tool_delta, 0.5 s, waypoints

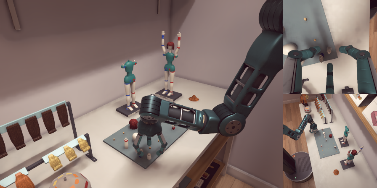R 20 538 604, 0 100 0, 3 0 -100, 58, tips 0 -38 152, 32 19 152, -33 19 152. Base. Camera 596, -1 44 90, 100 2 0

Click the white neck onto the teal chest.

R498498508500500500493t500506500i495497500m504497500 B500500500
